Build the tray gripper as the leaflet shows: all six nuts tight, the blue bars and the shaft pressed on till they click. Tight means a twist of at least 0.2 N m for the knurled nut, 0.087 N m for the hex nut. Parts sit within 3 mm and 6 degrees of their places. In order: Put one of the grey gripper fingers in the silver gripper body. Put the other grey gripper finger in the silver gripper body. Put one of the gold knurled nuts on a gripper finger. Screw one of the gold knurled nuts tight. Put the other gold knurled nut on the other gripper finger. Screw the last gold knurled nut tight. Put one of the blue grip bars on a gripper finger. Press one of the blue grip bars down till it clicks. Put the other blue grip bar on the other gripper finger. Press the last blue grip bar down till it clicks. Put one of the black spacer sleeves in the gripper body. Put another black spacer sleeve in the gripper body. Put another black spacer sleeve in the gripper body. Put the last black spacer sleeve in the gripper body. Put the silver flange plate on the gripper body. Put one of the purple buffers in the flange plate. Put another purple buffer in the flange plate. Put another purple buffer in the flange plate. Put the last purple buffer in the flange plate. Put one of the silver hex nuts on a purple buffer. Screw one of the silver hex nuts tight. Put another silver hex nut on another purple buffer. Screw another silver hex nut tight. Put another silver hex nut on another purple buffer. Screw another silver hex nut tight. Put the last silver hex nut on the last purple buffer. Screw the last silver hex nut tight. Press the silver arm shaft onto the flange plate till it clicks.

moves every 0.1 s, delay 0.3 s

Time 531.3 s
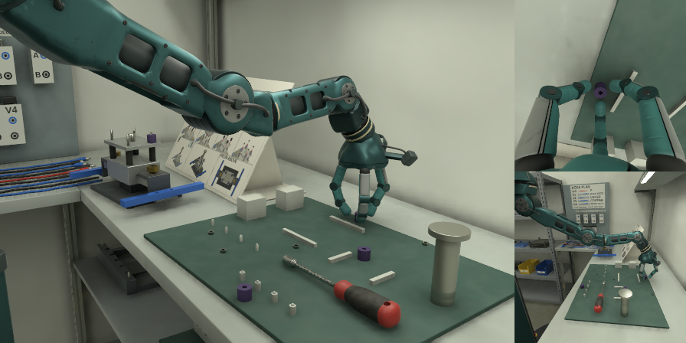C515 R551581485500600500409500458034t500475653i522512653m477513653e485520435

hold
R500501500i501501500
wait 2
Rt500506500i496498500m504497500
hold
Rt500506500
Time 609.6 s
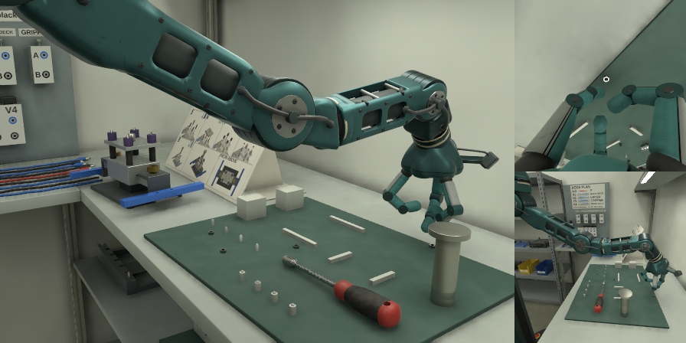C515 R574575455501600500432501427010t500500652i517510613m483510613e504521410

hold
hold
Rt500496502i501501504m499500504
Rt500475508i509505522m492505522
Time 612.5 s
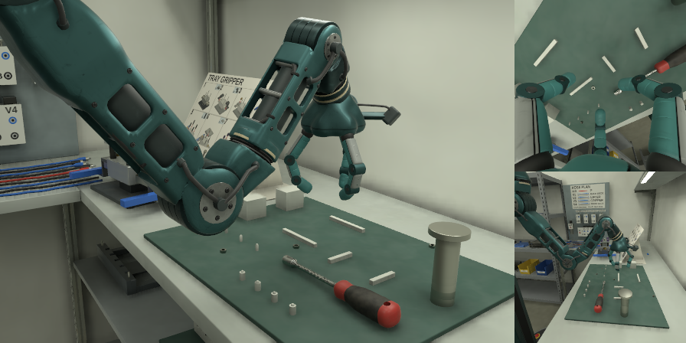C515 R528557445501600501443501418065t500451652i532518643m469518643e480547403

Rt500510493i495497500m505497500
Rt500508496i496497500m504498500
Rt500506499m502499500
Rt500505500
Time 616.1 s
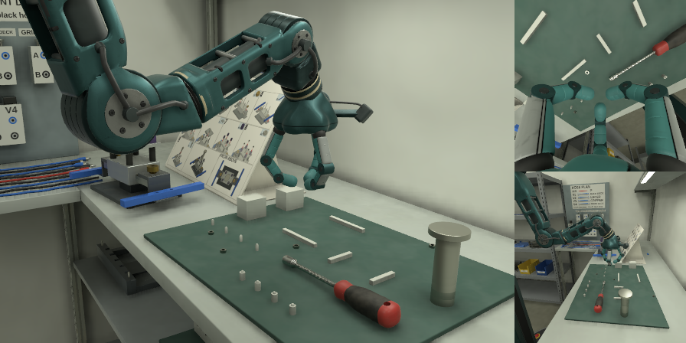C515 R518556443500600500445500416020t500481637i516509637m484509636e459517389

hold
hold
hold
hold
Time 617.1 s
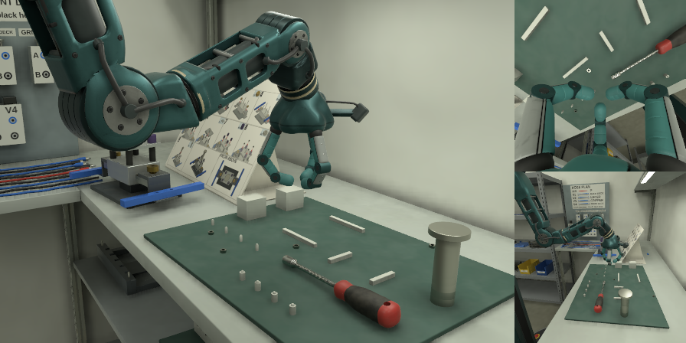C515 R516556445500600500447500415020t500481637i516509637m484509636e458516390

B500500560
R499500500 B500500567
B500500572
B500500577
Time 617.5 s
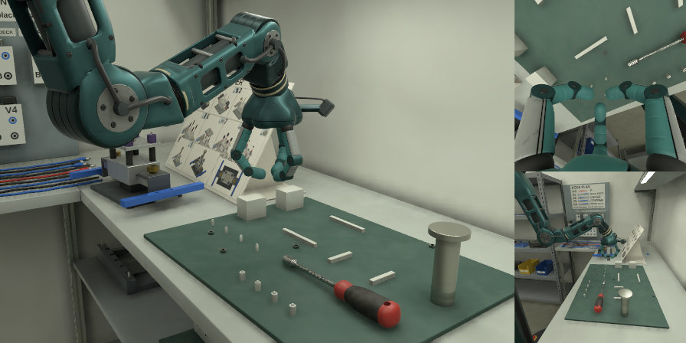C515 R504556456500600500460500408020t500481637i516509637m484509636e454516393

B500500581
B500500583
B500500585
R500500500 B500500586
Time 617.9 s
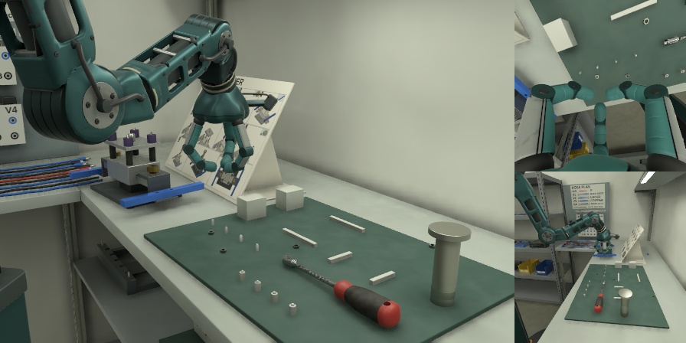C515 R481556469500600500480500402020t500481637i516509637m484509636e446516397

B500500585
B500500583
B500500579
B500500575
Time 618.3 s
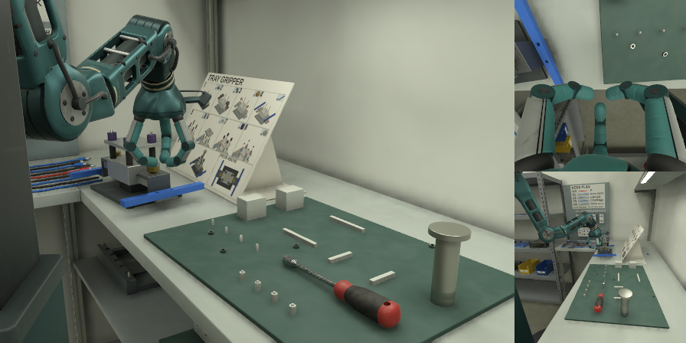C515 R452556478500600500504500400020t500481637i516509637m484509636e436516400

B500500569
B500500563
B500500556
B500500548
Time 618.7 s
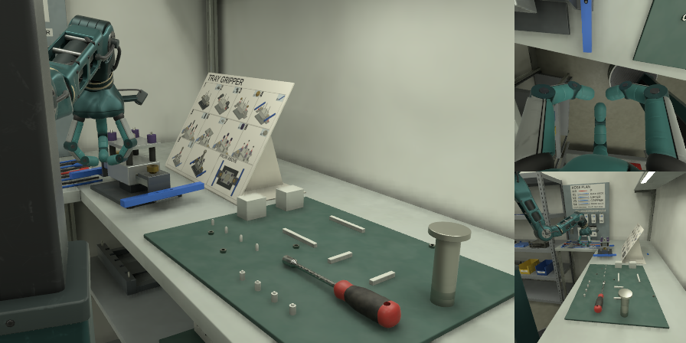C515 R424556480500600500527500404020t500481637i516509637m484509636e426516400

R501500500 B500500538
B500500529
B500500520
B500500510
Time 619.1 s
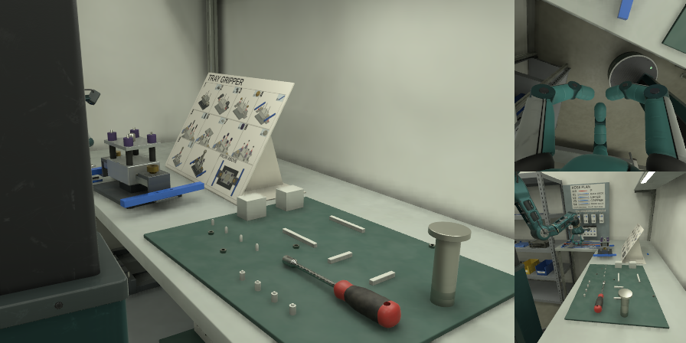C515 R405556478500600500541500409020t500481637i516509637m484509636e418516399

R501500500 B505500502
B516500500
B531500500
B545500500
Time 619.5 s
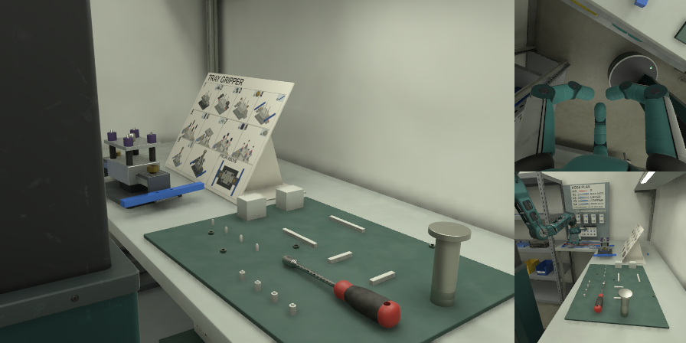C515 R399556477500600500546500411020t500481637i516509637m484509636e416516398

B555500500
B561500501
B563500501
B561500501
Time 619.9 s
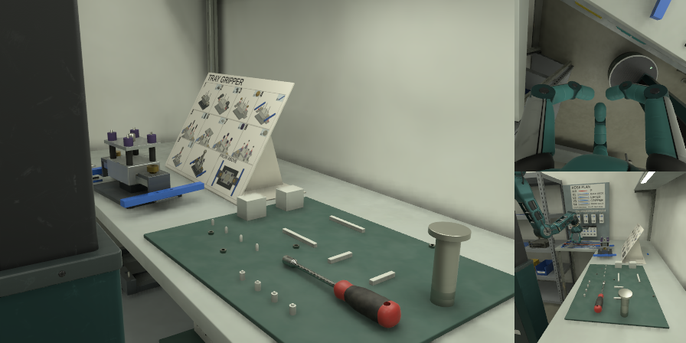C515 R393555488500600501546501411020t500481637i516509637m484509636e410516407

R501498498500501500500 B554500501
B543500501
R501499499 B530500500
B516500500
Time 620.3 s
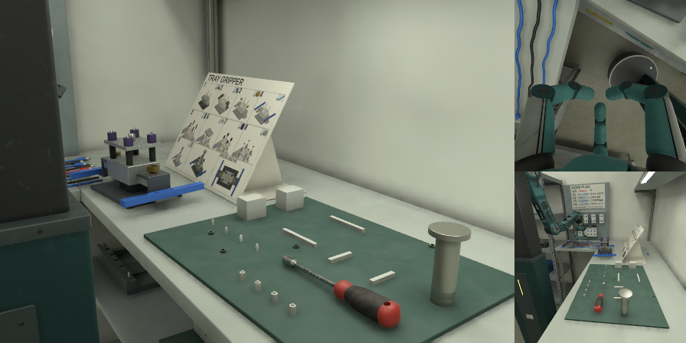C515 R379556511500600500546500411020t500481637i516509637m484509636e397516429

hold
hold
hold
hold
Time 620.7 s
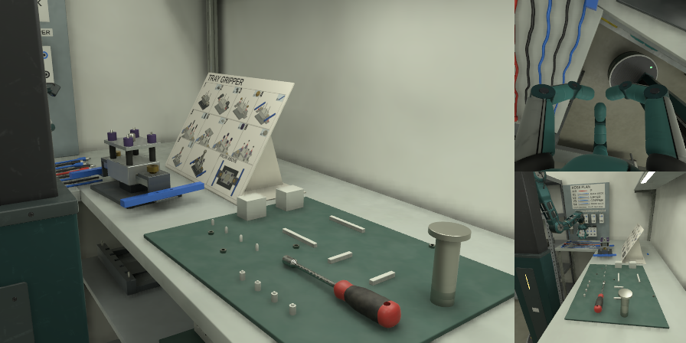C515 R373556521500600499545499411020t500481637i516509637m484509636e390516441

hold
R499491502
R503479500500501500500
R518470499500505500500
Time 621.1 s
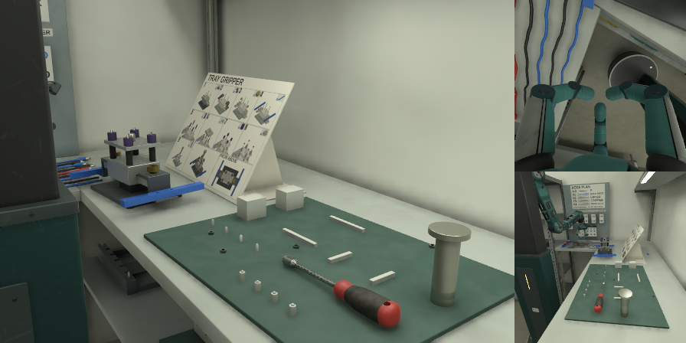C515 R374556519500600500545500411020t500481637i516509637m484509636e390516441

R534470499500509500500
R548479500500513500500
R555490500499515500500
R557497498499516500500
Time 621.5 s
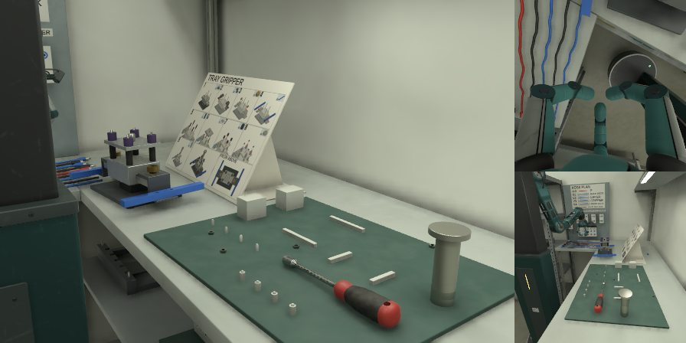C515 R378547520500600500541500409020t500481637i516509637m484509636e390516443

R558498496500516499500
R558499492500516499500
R557499489500516499500
R556500486500516499500
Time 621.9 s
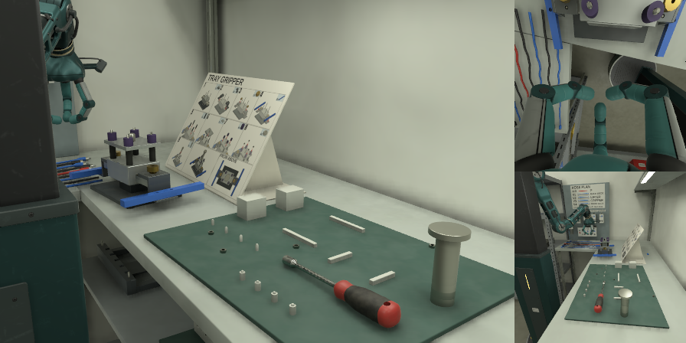C515 R400543519499600500521500402020t500481637i516509637m484509636e396515444

R555501483499516499500
R554501479499515499500
R553501476500513499500
R551502473500511499500
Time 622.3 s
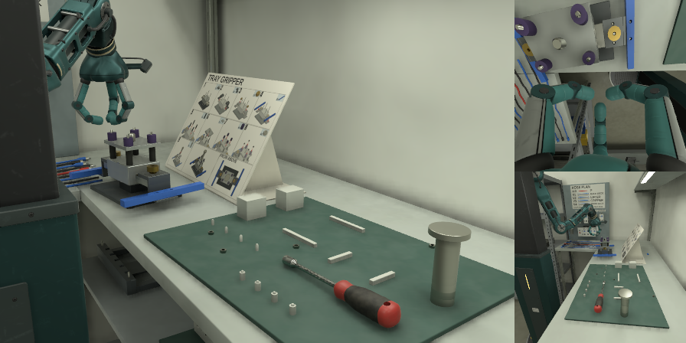C515 R424542514500600500498500400020t500481637i516509637m484509636e402516442

R550503470499508500500
R547505467499504500500
R546507465499500499500
R544509463499496499500
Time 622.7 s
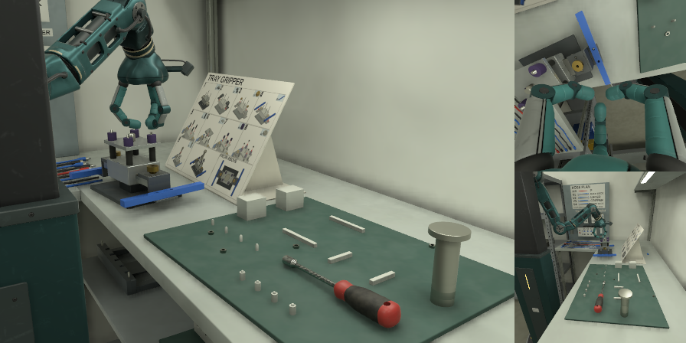C515 R446543503500600500480500402020t500481637i516509637m484509636e408516439

R542510463499491500500
R540510465498486500500
R539510469499483500500
R536508477499481500500
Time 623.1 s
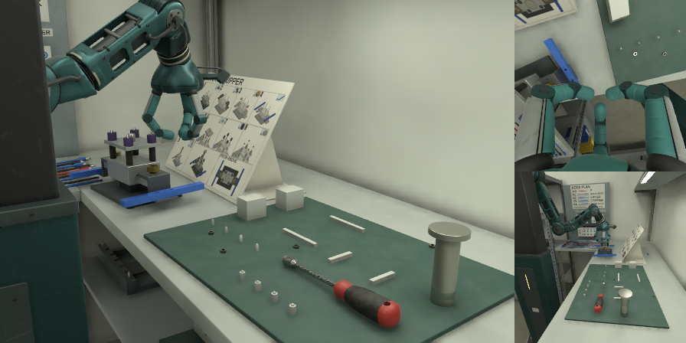C515 R465546488500600499482499402020t500481637i516509637m484509636e414515434

R532507485499481499500
R527505492499481499500
R525504496500481500500
R523503500500480500500
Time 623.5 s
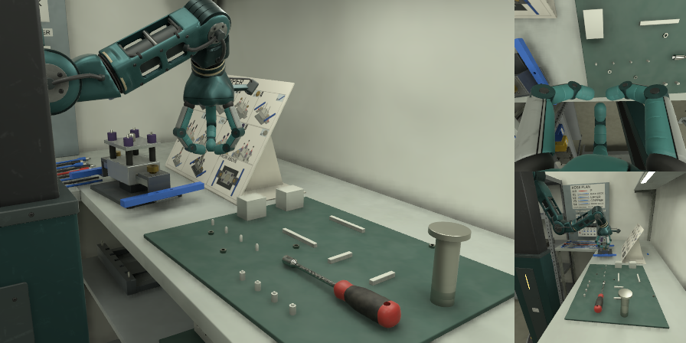C515 R480550477500600497506497400020t500481637i516509637m484509636e423513432

R522502503500480499500
R521502505500480499500
R520501507500480499500
R519500508500481499500
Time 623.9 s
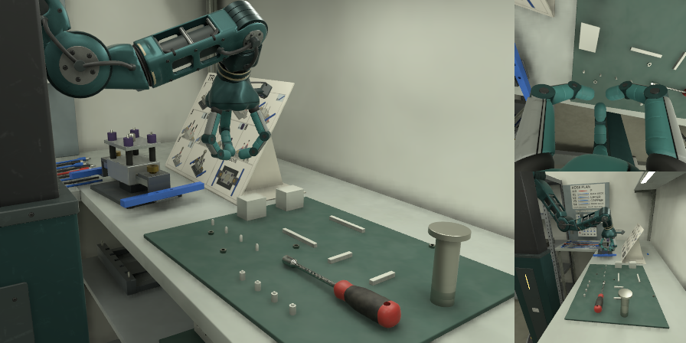C515 R490552475501600497534497406020t500481637i516509637m484509636e435507434

R518500509500481499500
R516500509501480499500
R515499509501480498500
R513498509501481497500
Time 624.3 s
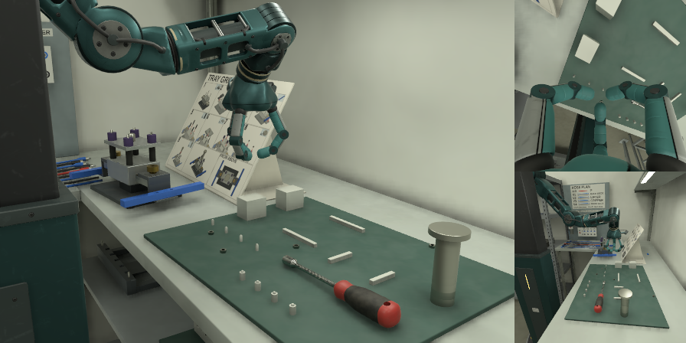C515 R499553478503600498559496419020t500481637i516509637m484509636e445499439

R512498508501481496500
R510499507501481495500
R509499507501481495500
R508499506501481495500
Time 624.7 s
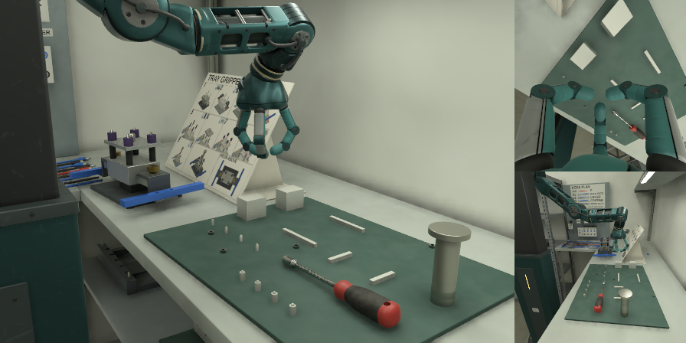C515 R505552482506600500579495439020t500481637i516509637m484509636e454488444

R508498506501481494500
R507499505501481494500
R506499505500482494500
R505499505500482493500
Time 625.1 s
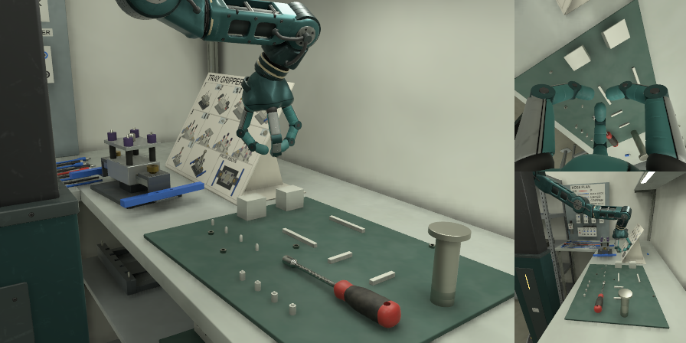C515 R509552484513599504592490463020t500481637i516509637m484509636e459480448

R505499505500482493500
R504500504499481494500
R504499504498481494500
R504500504498481494500
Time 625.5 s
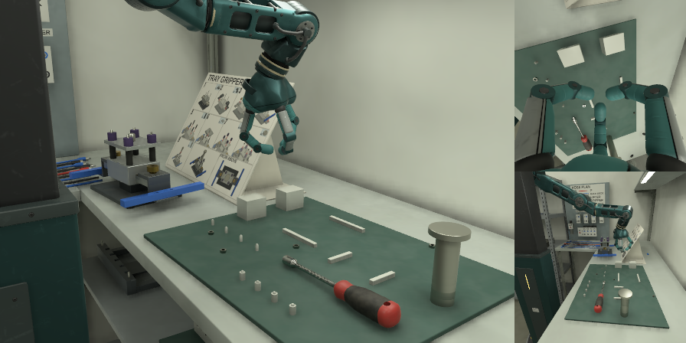C515 R511552487520597509597481488020t500481637i516509637m484509636e460476450

R503500503498482494500
R503500503497482495500
R501500502497482495500
R501499503496481495500
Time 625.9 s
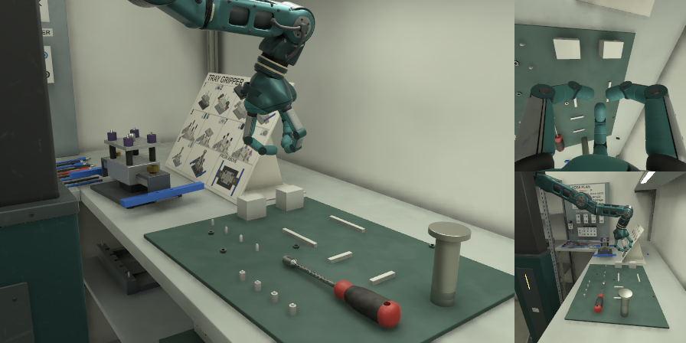C515 R513552489525596513595473515020t500481637i516509637m484509636e459475453

R500500501496481496500
R500499502495481497500
R498501500495482498500
R498500500495481498500
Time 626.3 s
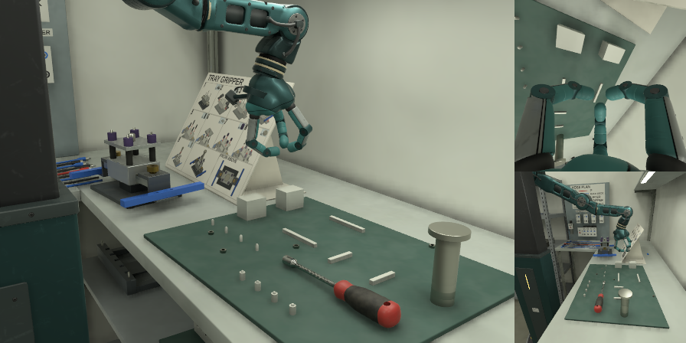C515 R514551490528595516585468541020t500481637i516509637m484509636e458476455

R497500499494481498500
R495500499494481499500
R494501499494482500500
R494501498494482500500
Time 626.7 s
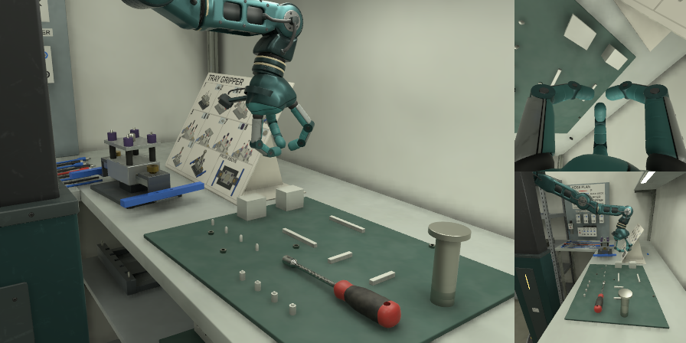C515 R514551490526595517570469565020t500481637i516509637m484509636e457475457

R494502497493482500500
R492503496494481500500
R491503496494481500500
R489503495495481499500
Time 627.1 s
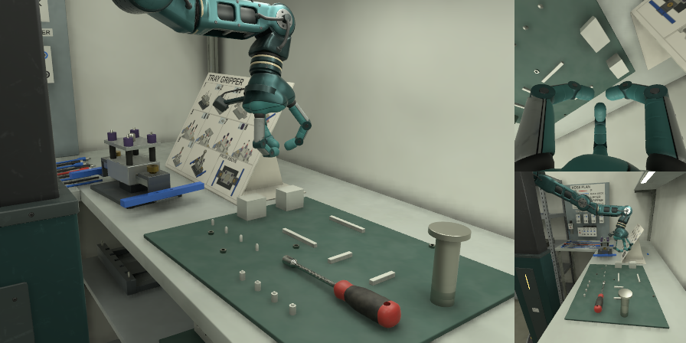C515 R511552489522596515550475583020t500481637i516509637m484509636e455477458

R489503495495481498500
R486504493496482498500
R483503492497482497500
R480501489497482497500
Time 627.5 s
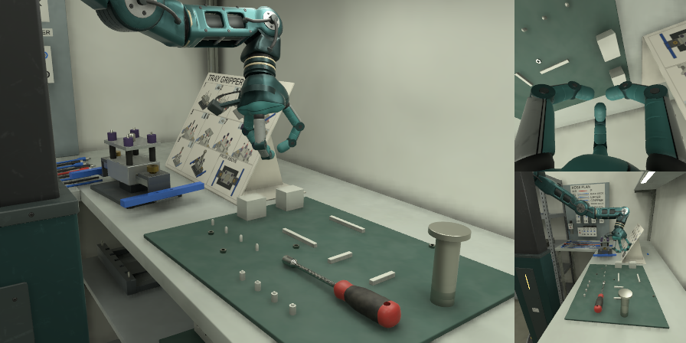C515 R507553487519597513525482595020t500481637i516509637m484509636e449484458

R477499486497482497500
R475498484496481498500
R474498483495481499500
R475498483494482501500
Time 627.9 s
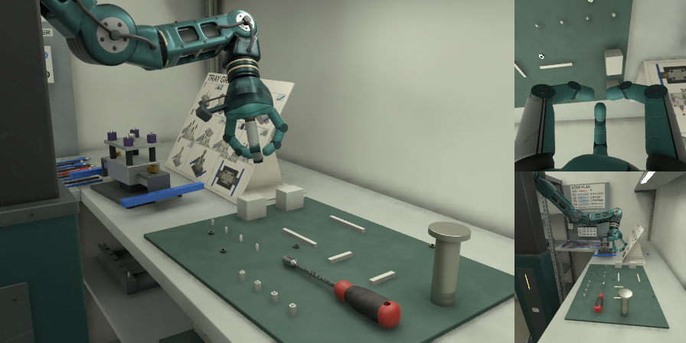C515 R500554484519597513498487599020t500481637i516509637m484509636e439497453

R475500483494482503500
R478502485493483505500
R481504486492483506500
R484509488492484507500
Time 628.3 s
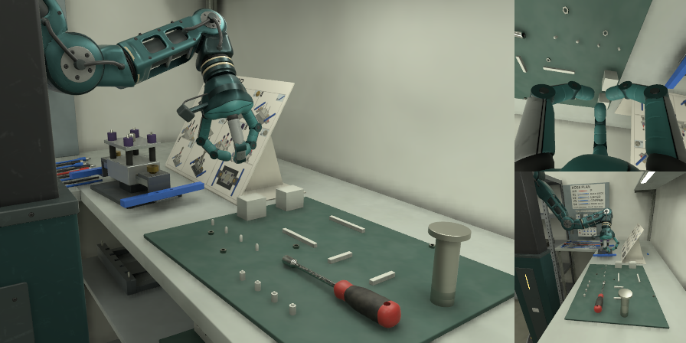C515 R489553476516598511472494596020t500481637i516509637m484509636e427507446

R485517490493485508500
R489530493495489506500
R492539495497493503500
R496538498
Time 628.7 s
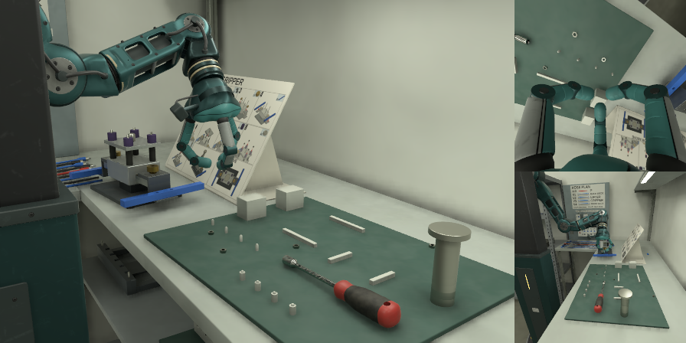C515 R481556471505600503450500587020t500481637i516509637m484509636e421511442

R499529500
R500516500
hold
hold
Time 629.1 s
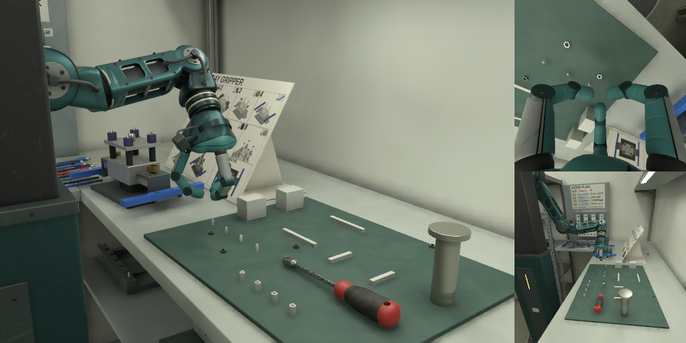C515 R478570469500600499442501582020t500481637i516509637m484509636e419513440

hold
hold
R500507499
R501515499
R501521498
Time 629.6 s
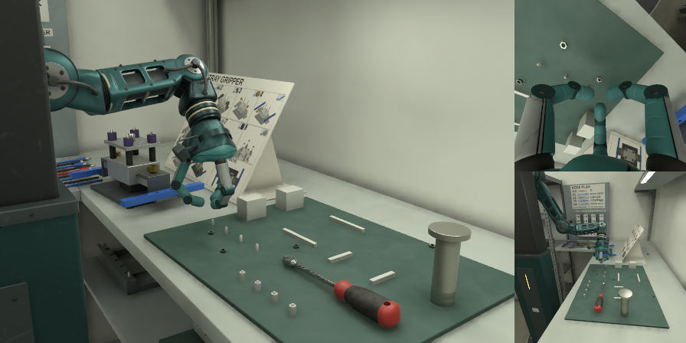C515 R478573469500600500443501582020t500481637i516509637m484509636e419513440

R501522498
R500521499501500501500
R500518500
R500514500
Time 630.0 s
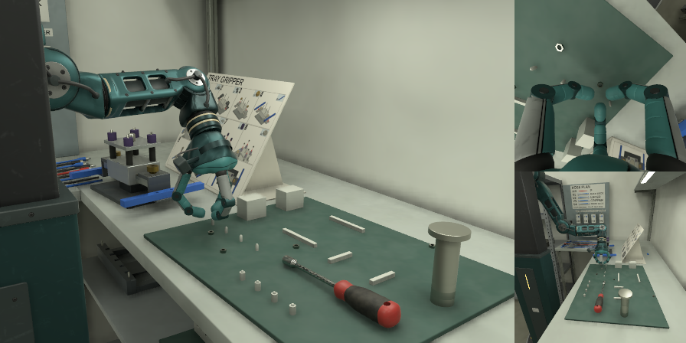C515 R479579468500600499443501582020t500481637i516509637m484509636e419512440

R500510500
R500505500
hold
hold
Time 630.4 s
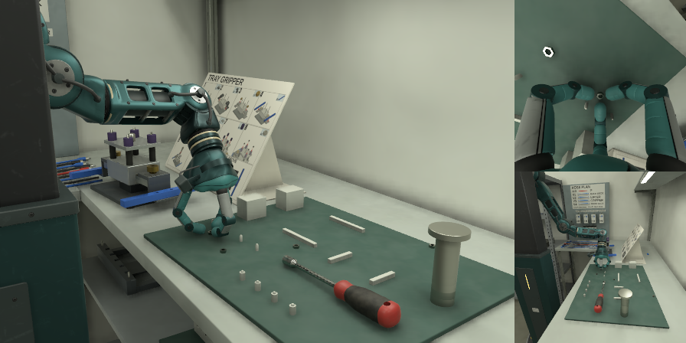C515 R479586468499600500443499582020t500481637i516509637m484509636e420512441

Rt500505500i496498500m504498500
hold
Rt500505500i496498500m504498500
Rt500504500i496498500m504498500
Rt500504500i496498500m504498500
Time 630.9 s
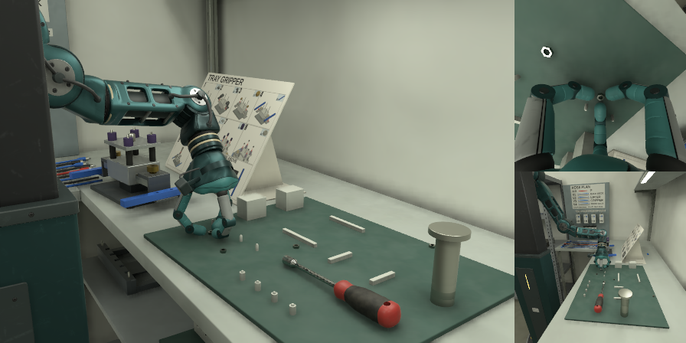C515 R479587468500600500443499582019t500482636i515509636m485509636e421512441

Ri496498500m504498500
Rt500499500i499500500m501500500
R499500500t500501498i497498497m503498497
R499497500t500502498i496498497
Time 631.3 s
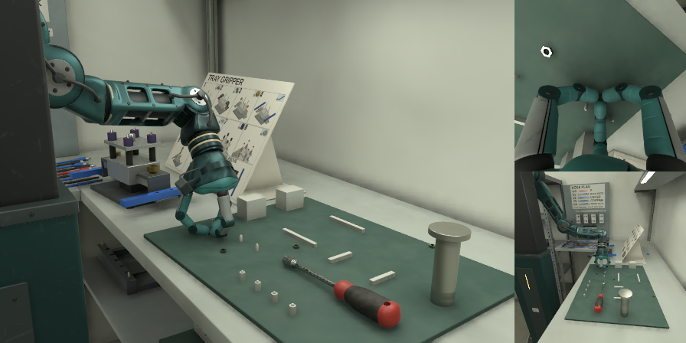C515 R479587468500600501443499582007t500488636i510506636m490506636e421512441

R499490500t500503498m504498497
R500482500
R500472499
R500461499
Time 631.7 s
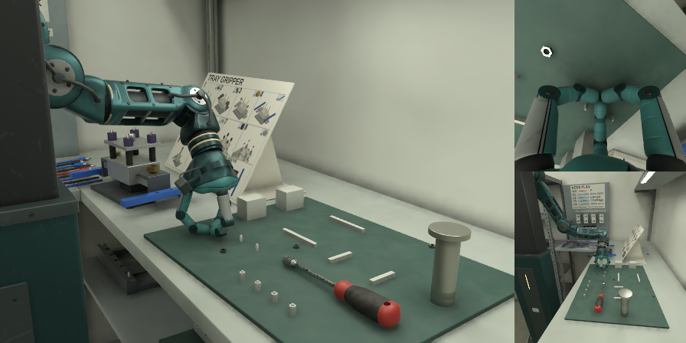C515 R479586468500600500443499582005t500489635i509505635m491505635e421512441

R498455503500497500500
R495456509500492500500
R492463515499487500500
R490473520499483500500
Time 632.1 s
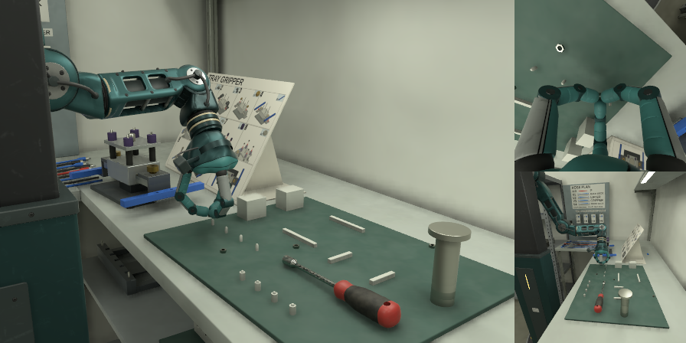C515 R479575468500600501443499582005t500489635i509505636m491505636e419513439

R489481522500481500500
R488484522500480501500
R488485522500480501500
R488484522500480500500
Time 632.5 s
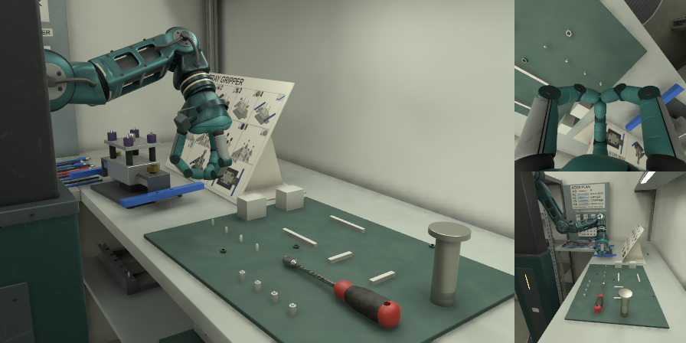C515 R476560474500600500430500571005t500489635i509505636m491505636e417513440

R488484522500480500500
R488485522501481500500
R488485522501481500500
R488486522500481500500
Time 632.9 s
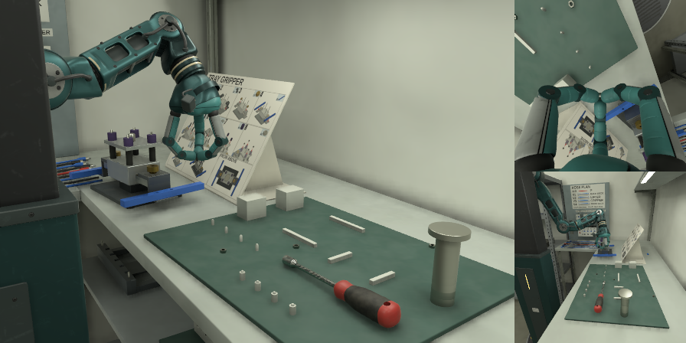C515 R471553483500600500413500548005t500489635i509505636m491505636e415513443

R488487522500480500500
R487489523500480500500
R486491524501481500500
R486493524501481500500
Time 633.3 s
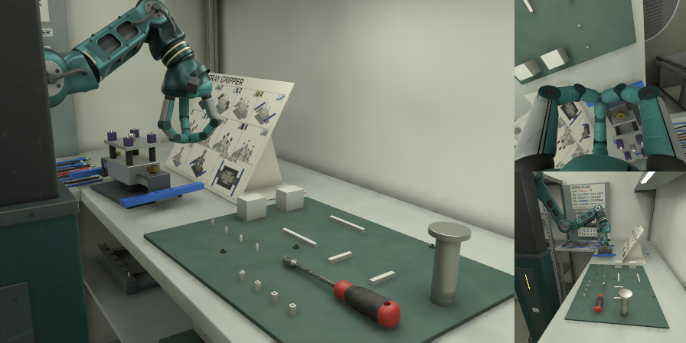C515 R466547492500600500403500523005t500489635i509505636m491505636e413512445

R485496524500480501500
R484498524500480501500
R484499525501481500500
R484500525501481500500
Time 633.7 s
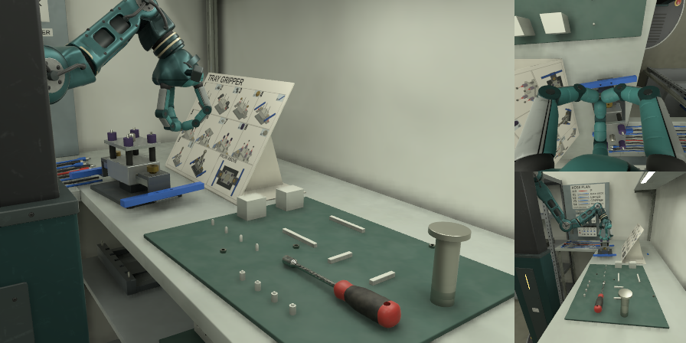C515 R461543502500600500400500494005t500489635i509505636m491505636e412511449

R484501526500481500500i497497498m503497498
R483501526500480500500i497497498m503497498
R483501526501480500500i497497498m503497498
R483501526501481500500i497497498m503497498
